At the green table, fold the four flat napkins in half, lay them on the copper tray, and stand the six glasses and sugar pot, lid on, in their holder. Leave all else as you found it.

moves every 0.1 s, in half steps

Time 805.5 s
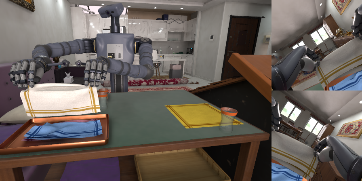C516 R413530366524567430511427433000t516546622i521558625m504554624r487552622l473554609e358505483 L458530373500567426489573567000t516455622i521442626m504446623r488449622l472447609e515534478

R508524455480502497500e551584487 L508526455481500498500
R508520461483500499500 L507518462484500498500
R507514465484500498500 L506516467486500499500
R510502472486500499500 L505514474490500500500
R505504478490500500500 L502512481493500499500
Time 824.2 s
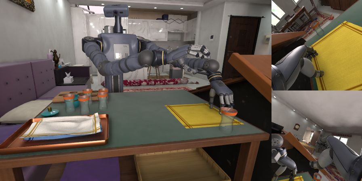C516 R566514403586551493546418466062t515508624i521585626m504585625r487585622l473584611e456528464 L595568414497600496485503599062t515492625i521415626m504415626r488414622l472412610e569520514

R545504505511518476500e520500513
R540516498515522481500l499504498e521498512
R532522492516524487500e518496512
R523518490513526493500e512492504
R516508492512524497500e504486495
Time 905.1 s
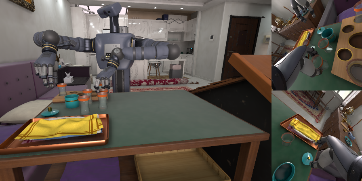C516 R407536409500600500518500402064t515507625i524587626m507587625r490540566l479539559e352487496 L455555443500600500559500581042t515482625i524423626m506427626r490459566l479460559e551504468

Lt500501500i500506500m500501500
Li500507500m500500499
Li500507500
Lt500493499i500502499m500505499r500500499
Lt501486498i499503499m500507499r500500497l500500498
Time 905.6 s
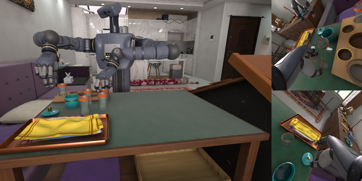C516 R407536409500600500518500402064t515507625i524587626m507587625r490540566l479539559e352487496 L455555443500600500559500581040t515484625i524430626m506429625r490459566l479460559e551504468

Lt501488498i499502499m500505499
Lt501488498i499504499m500505498r500500497l501500497
Li500505499m500506498r500500497
Lr500500497l501499498
Lr500500497l500500498
Lt500488498m500507498r500500497l500500498
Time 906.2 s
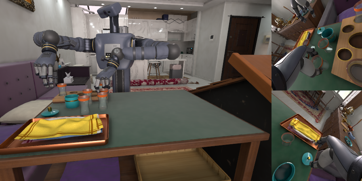C516 R407536409500600500518500402064t515507625i524587626m507587625r490540566l479539559e352487496 L455555443500600500559500581038t515482624i524429626m506429625r490460561l479460555e551504468

Li499506499l500500498
L500496500t501487498r500499497l500499498
L500488500l500499498
L500478500
L502470501m500508498r500499499l500499499
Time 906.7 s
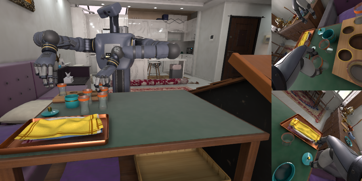C516 R407536409500600500518500402064t515507625i524587626m507587625r490540566l479539559e352487496 L455552443500600500559500581038t515482624i524429626m506429625r490459557l478459552e551502468

L502462501t501486498e504470498
L500454500r499499499e500466497
L500452500t501485497i499507498r499499499e501470498
L500454500e501470498
R502504501 L500456500
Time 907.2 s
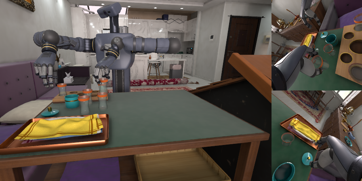C516 R407536409500600500518500402064t515507625i524587626m507587625r490540566l479539559e352487496 L455540443500600500559500581038t515482624i524429625m507429625r490458556l478458551e551495467

R504502501 L499452502
R508502499 L495454509
R513502500 L489458517
R517504501 L480470535500498500500
R523504500 L468486554
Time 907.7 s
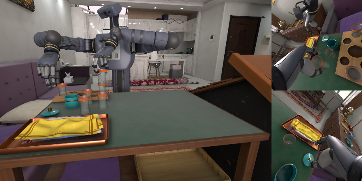C516 R410536409500600500518500402064t515507625i524587626m507587625r490540566l479539559e353487495 L453528447500600500559500581038t515482624i524429625m507429625r490457556l478458551e548489466

R527504501500498500500 L462496564500498500500
R531504499 L462500567e451482481
R531504499499498502500 L462502567500498500500e445478482
R534504499 L461504566t502485498i499506499m499509497e437480483
R533506500500498500500 L461502566501498498500e434482483
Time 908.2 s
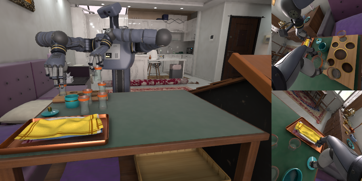C516 R418537409500600500519500402064t515507625i524587626m507587625r490540566l479539559e358487491 L443527463500600500557501582038t515482624i524429625m507429625r490457556l478458551e534486461

R533506500 L462502567e429482487
R534508499500498500500 L465508564500498500500e428484491
R538510500 L467514558
R543512501 L476522540
R546516500e530496485 L488530521
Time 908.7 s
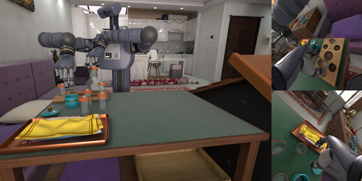C516 R429539409500600500521500402064t515507625i524587626m507587625r490540566l479539559e364488488 L433530481500600500556500583037t517482625i524429625m506430625r490457556l478458551e516484458

R545520498e532494485 L495534509502500501500t500485497
R545522498 L500538503
R537524499 L500538500
R526528500 L500534500
R514528501 L500530500
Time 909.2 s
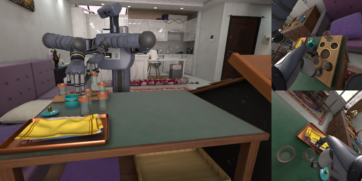C516 R439544408500600500521500402064t515507625i524587626m507587625r490540566l479539559e372489484 L432538482500600500556500583037t516482624i524429625m506429625r490457556l478458551e514490458

R506528502 L500524500
R500528500 L500520500
R500528500 L500518500
R500526500 L500518500t499485497
R500522500 L500516500
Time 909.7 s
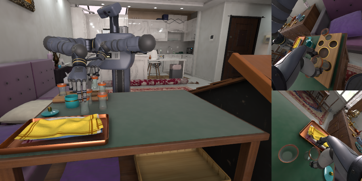C516 R440552408500600500521500402064t515507625i524587626m507587625r490540566l479539559e373494483 L432545482500600500556500583037t516482624i524429625m506429625r490457556l478458551e514493457

R500518500 L500512500
R499516502 L500510500
R499510502
L500504500
R500502500
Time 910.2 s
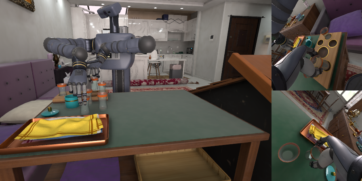C516 R440555408500600500521500402064t515507625i524587626m507587625r490540566l479539559e373495483 L432547482500600500556500583037t515482624i524429625m506429625r490457556l478458551e514495457

hold
Rt500501500i500499500m500498500
Rt500504500i500496500m500495500 L500504500
L500508500
Rt500504500i500496500m500495500 L499512502
Rt500504500i500495500m500495500 L500514503
Rt500504500m500495500 L502514501
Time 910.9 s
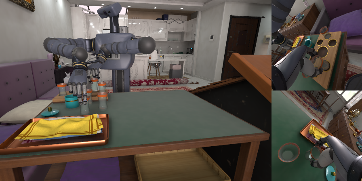C516 R440555408500600500521500402053t515512625i524581626m507580625r490540566l479539559e373495483 L432549482500600500556500583037t515482624i524429625m506429625r490457556l478458551e514496457

Rt500504500i500495500m500495500 L500512500e496496502
Rt500504500i500495500m500495500 L500512500e497492500
Rt500504500i500494500m500495500 L500512500e496496502
Rt500504500i500494500m500495500 L500512500
Rt500504500i500494500m500495500 L500512500
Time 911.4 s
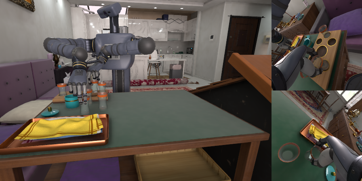C516 R440555408500600500521500402041t515517625i524574626m507573626r490540566l479539559e373495483 L432551482500600500556500583037t515482624i524429625m506429625r490457556l478458551e514497457

Rt500499500i500494500m500500499 L502514501
Rt500503499i500498499m500498499 L500512500
Rt500510499i499497499m500496499r500500498l500500499 L500510500
Rt501514498i499496499m500494499r500500497l500500497 L500502500
Rt501512498
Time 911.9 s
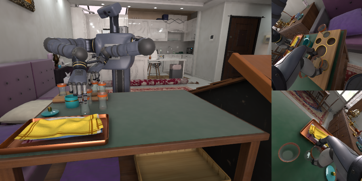C516 R440555409500600500521500402038t515518625i524571626m507572625r490540564l479540558e373495483 L432553482500600500556500583037t515482624i524429625m506430625r490457556l478458551e514498458

Ri499494499r500500497l501500498
Rr500500497l501501498 L502502501
Rl501501498
Rr500500497l500500498
R500498500l500500498 Lt501491499i499503500m500505499
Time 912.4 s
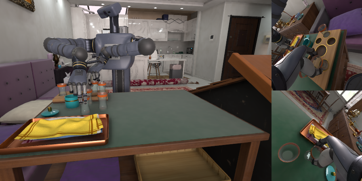C516 R440555408500600500521500402038t515518624i524571626m507571625r490540560l479540554e373495483 L432553482500600500556500583037t515482624i524429625m506430625r490457556l478458551e514498458

R500492500r500501497l500500498 Lt500499500i500501500m500501500
R500484500 Lt500501500i500499500m500499500
R500478500m499494498r500501498l500501498 Lt500502500i500497500m500497500
R502472501 Lt500503500i500496500m500496500
R502466501t501513498m500493498r499501499 Lt500507500i500492500m500491500r500501502l500501501
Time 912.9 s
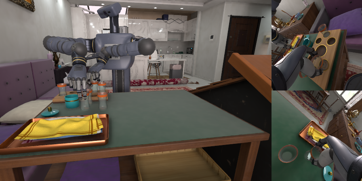C516 R440550408500600500521500402038t515518624i524571626m506571625r491541557l479541551e373493484 L432553482500600500556500583043t515485624i524426626m506426625r490457556l478458551e514498458

R500462500t501514498i499493498 Lt500509500i500489500m500488500r500501504l501502503
R500462500t501516497i499492498m500492497r499501499 Lt500505500l501502506
R500464500r500502499 Lr500501506l500500504
R500462500m500492498 Ll500500502
R502462501m500493498e500470503 Lr500501505l500500502
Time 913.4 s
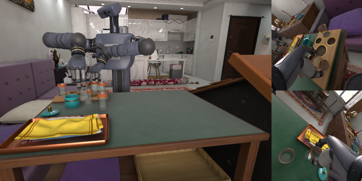C516 R440538408500600500521500402037t515518624i524570625m506571625r490543556l478541551e372488484 L432553482500600500556500583062t515492624i524415626m506415625r490460563l478460556e514498458

R500462500 L500502500r500500502
R499466502 Lr500500502
R500470500 Ll501500501
R500474500
R500482500 Ll500500501
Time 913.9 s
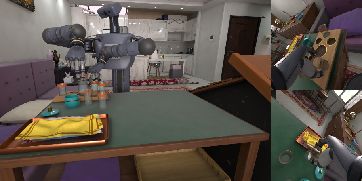C516 R440529408500600500521500402037t515518624i524570625m506571625r490543556l478541551e373483484 L432553482500600500556500583062t515492624i524415626m506415625r490460566l479460558e514498458

R500488500
Ll500501501
hold
hold
L500494500
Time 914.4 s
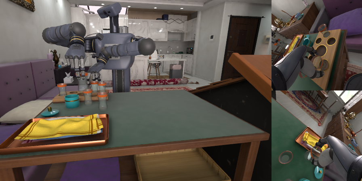C516 R440528408500600500521500402037t515518624i524570625m506571625r490543556l478541551e373482484 L432553482500600500556500583062t515492624i524415626m506415625r490460566l478461559e514498458

L500486500
L500478500
L500472500
R499500502 L500466500
R498500503 L503462500500498500500
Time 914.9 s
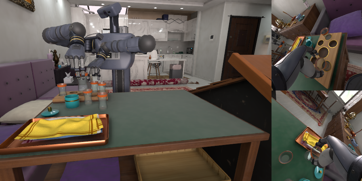C516 R440528408500600500521500402037t515518624i524570625m506571625r490543556l478541551e373482484 L432544482500600500556500583062t515492624i524415626m506415625r490460566l478461559e514494457

R495500503 L509462492500494500500
R492502507500498500500 L519468482500490500500
R492502507 L534482470498484499500
R492502507500496500500 L544494461498478499500e546486503
R489502507500496500500 L549498454500476500500e553488507
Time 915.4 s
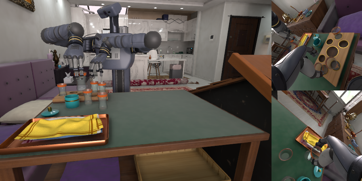C516 R438528410500600500522500403037t515518624i524570625m506571625r490543556l478541551e370482486 L439538476500600500545500589062t515492624i524415626m506415625r490460566l478461559e521489458

R488502508500496500500 L550500453500474500500e552494508
R488502511500496500500 L552500454500474500500e550494511
R486502512500496500500 L550500456500476500500
R486502514 L550500456498476499500
R485500519501496498500 L552500457500474497500
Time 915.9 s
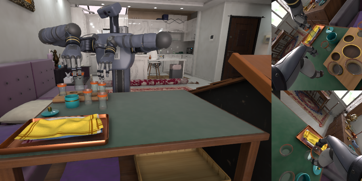C516 R434528413500600500526500403037t515518624i524570625m506571625r490543556l478541551e365483488 L455537462500600500520500598062t515492624i524415626m506415625r490460566l478461559e536489461

R480500525501494498500 L555500459501476498500
R477502533500492500500e464490523 L560498463500480500500
R473502547500490500500 L562498467498482499500
R467500561502488501500 L565496470498484499500e559490529
R464502568502486501500 L564496474500486500500e562488534
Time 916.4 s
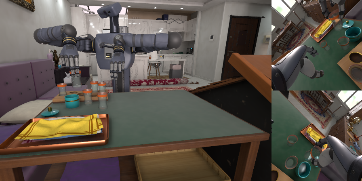C516 R426528426500600500535500406037t515518624i524570625m506571625r490543556l478541551e353482495 L472536452500600500502500600062t515492624i524415626m506415625r490460566l478461559e552489468

R465502570500486500500 L561496477500488500500
R467502568500486500500 L561496477500488500500
R467500568501488498500 L563496478500488500500
R465502570503488500500 L563498478498488499500
R467502568502486501500e457494555 L561496477498488499500
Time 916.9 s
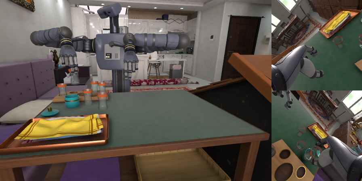C516 R416528445500600500547500412037t515518624i524570625m506571625r490543556l478541551e338484509 L490535446500600500490500600062t515492624i524415626m506415625r490460566l478461559e567490478

R465502567500486500500 L561496477500488500500
R467502568501488498500 L563498478500488500500
R467502568503488500500t500515498m500492498 L563498478500488500500
R467502568502486501500 L561496477500486500500
R465502570502486501500 L561496477498486499500
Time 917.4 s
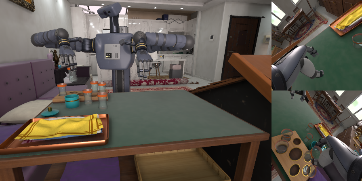C516 R407528464500600500558500418037t514518625i524570625m506571625r490543556l478541551e327486527 L507533440500600500478500598062t515492624i524415626m506415625r490460566l478461559e578491490

R465504567500488500500 L561496477498488499500
R468514559500488500500 L562496480500488500500
R476526550503490500500 L556496483500488500500
R486538530503494500500 L544498489500492500500
R494544511 L531498494500494500500
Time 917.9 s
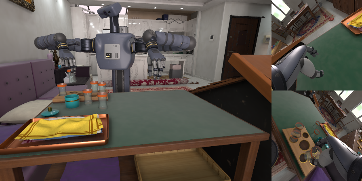C516 R400534477500600500564500423037t514518625i524570625m506571625r490543556l478541551e321490544 L522532435500600500469500595062t515492624i524415626m506415625r490460566l478461559e584492499

R499544502 L521498496
R500542500 L514500498500498497500
R500536500 L508500499
R500530500 L503500500500498500500
R500526500
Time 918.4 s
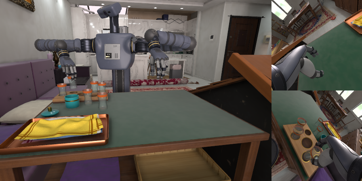C516 R400544477500600500564500423037t514518625i524570625m506571625r490543556l478541551e321493544 L525531435500600500467500594062t515492624i524415626m506415625r490460566l478461559e585492501

R500522500e498498499 L500502500
R500516500e498496499
R500512500e498498499
R500508500
hold
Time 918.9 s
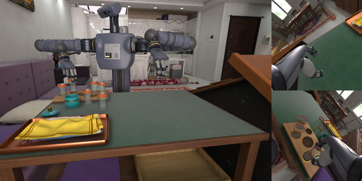C516 R400547477500600500564500423037t514518625i524570625m506571625r490543556l478541551e321494544 L525531435500600500467500594062t515492624i524415626m506415625r490460566l478461559e585491501

hold
Rt502516497i500493499m500492497
R498506499
R498510499
R498512499
R500514500
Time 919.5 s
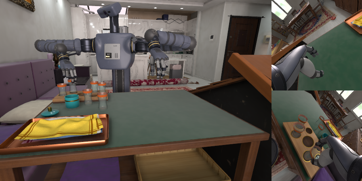C516 R400548477500600500564500423037t515518625i525570626m506570625r490543556l478541551e321494544 L525531435500600500467500594062t515492624i524415626m506415625r490460566l478461559e585491501

R500514500
R500512500
R500512500
R501512498
R501512498
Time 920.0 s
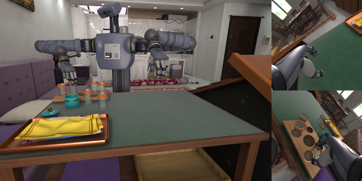C516 R400552476500600500564500423037t515518625i525570626m506570625r490543556l478541551e321495544 L525531435500600500467500594062t515492624i524415626m506415625r490460566l478461559e585491501

R500512500
R500514500
R500512500
R500502500
hold
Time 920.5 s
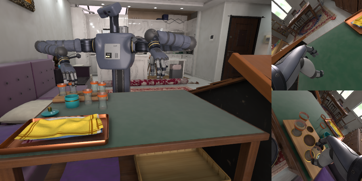C516 R400553476500600500564500423037t515518625i525570626m506570625r490543556l478541551e321496543 L525531435500600500467500594062t515492624i524415626m506415625r490460566l478461559e585491501

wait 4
Rt501513498i498494499m500494498
Rt500506499i499498499m500497499
Rt500499500i500501500m500501500
Rt500498500i501502500m500502500
Rt500497500i501503500m500503500
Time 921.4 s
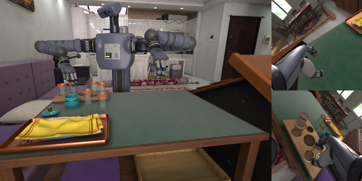C516 R400553476500600500564500423040t515516625i524571626m506572625r490543556l478541551e321496543 L525531435500600500467500594062t515492624i524415626m506415625r490460566l478461559e585491501

Rt500497500i500504500m500504500
Rt500491500i500512500m500510500r500498503l500500502
Rt500493500i499512500m500511501r500497504l500499503
Rr500498507l500498506
Rt500499500m500504500
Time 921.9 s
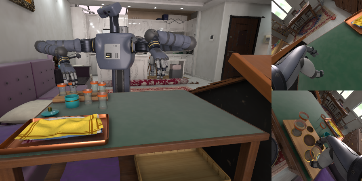C516 R400553476500600500564500423061t515508625i524585626m507584626r490540560l478540554e321496543 L525531435500600500467500594062t515492624i524415626m506415625r490460566l478461559e585491501

Rr500499503l500500503
Rr500500502l501500502
Rr500500502
Rr500500502l500500502
Rl500500501
Rr500500501
R499496502
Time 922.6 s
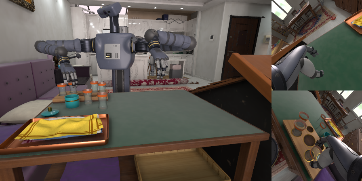C516 R400553476500600500564500423062t515508625i524585626m507585625r490540566l478539559e321496543 L525531435500600500467500594062t515492624i524415626m506415625r490460566l478461559e585491501

R499488502
R500480500
R500472500
R500466500
R503462500
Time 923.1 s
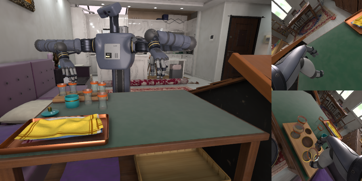C516 R400545476500600500564500423062t515508625i524585626m507585625r490540566l478539559e321494544 L525531435500600500467500594062t515492624i524415626m506415625r490460566l478461559e585491501

R508464493500504500500
R515472484500510500500
R523484475500518500500
R532496466500524500500
R535502462499528502500
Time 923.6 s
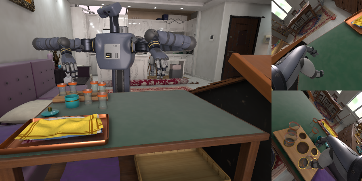C516 R406539470500600500552500414062t515508625i524585626m507585625r490540566l478539559e323492535 L525531435500600500467500594062t515492624i524415626m506415625r490460566l478461559e585491501

R535504462499528502500
R535504462500528500500e532490431
R537504463500528500500e532488434
R535504462498528499500e538490436
R535504462500528500500m500501500
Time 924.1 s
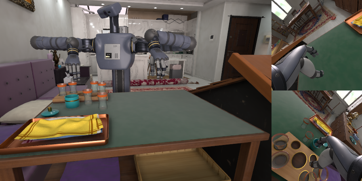C516 R416540459500600500527500404062t515508625i524585626m507585625r490540566l478539559e333491516 L525531435500600500467500594062t515492624i524415626m506415625r490460566l478461559e585492501

R535504462500528500500
R536504465499526502500
R537502463499526502500
R535502462500528500500i500501500
R535504462500528500500
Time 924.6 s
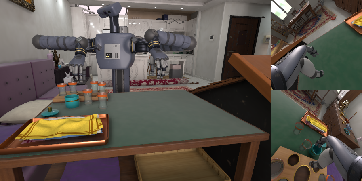C516 R426540449500600500500500400063t515508625i524586626m507586625r490540566l478539559e347490499 L525531435500600500467500594062t515492624i524415626m506415625r490460566l478461559e585491501

R534504463500528500500
R533506465499528502500
R532510466499526502500
R524518476500518500500e540496475
R514526486498508499500
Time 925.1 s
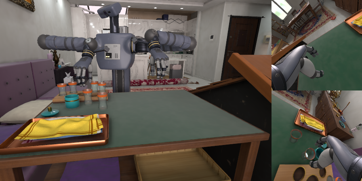C516 R434543440499600500479500402063t515508625i524586626m507586625r490540566l478539559e361491489 L525531435500600500467500594062t515492624i524415626m506415625r490460566l478461559e585492501

R505528494498504499500
R501532498
R500534500
R500532500
R500530500
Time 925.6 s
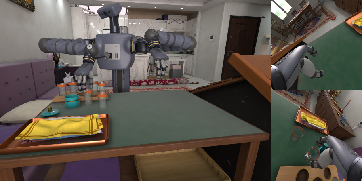C516 R435551440500600500477500403063t515508625i524586626m507586625r490540566l478539559e363495488 L525531435500600500467500594062t515492624i524415626m506415625r490460566l478461559e585492501

R500526500
R500520500
R500516500
R500510500
hold
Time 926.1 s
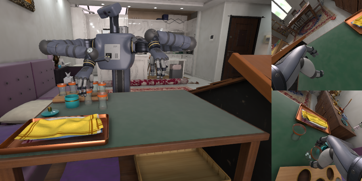C516 R435555440500600500477500403063t515508625i524586626m507586625r490540566l478539559e363498488 L525531435500600500467500594062t515492624i524415626m506415625r490460566l478461559e585492501

hold
Rt500504500i500496500m500495500
hold
Rt500504500i500495500m500495500
Rt500504500i500495500m500495500
Rt500504500i500495500m500495500
